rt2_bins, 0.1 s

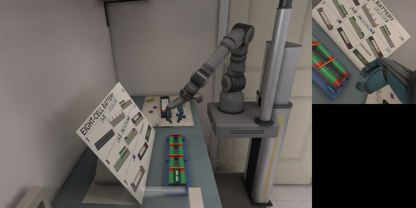R 379 278 953, 2 2 -100, 100 4 2, 21, tips 13 23 104, 18 54 105, 4 58 105. Base. Camera 373 1068 1389, 10 -91 -41, -100 -8 -6

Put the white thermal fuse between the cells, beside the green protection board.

0 140 113 128 127 128 128 203 128 132 127 128 126 127 128 126 128 128 128 128
